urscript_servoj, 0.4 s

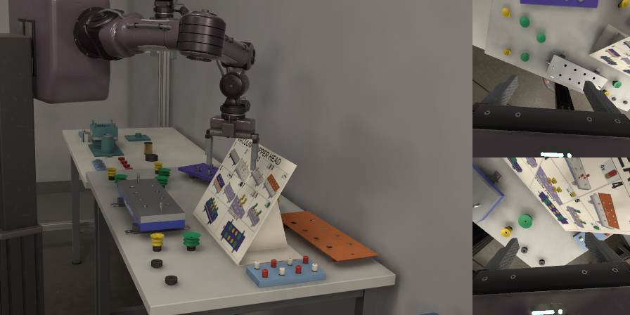R joints 121 84 -131 123 -80 -3 93, 349 -362 252, 0 0 -100, 56 -83 0, 110. L joints 146 28 -131 98 -75 45 148, 487 181 494, 0 0 -100, 0 -100 0, 110. Torso joints 927. Base. Camera -649 -1555 640, 63 74 -23, 77 -64 4
servoj([2.1163, 1.4676, -2.2938, 2.1503, -1.3926, -0.0530, 1.6311]) # right
rq_move(0) # right
servoj([2.5407, 0.4887, -2.2908, 1.7072, -1.3115, 0.7887, 2.5807]) # left
rq_move(0) # left
set_torso([0.927])
set_base([0.000, 0.000, 0.0000])

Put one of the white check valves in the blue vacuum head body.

servoj([2.0633, 1.5799, -2.2922, 1.9944, -1.3663, -0.0955, 1.4364]) # right
rq_move(93) # right
set_base([0.000, 0.000, -0.0001])
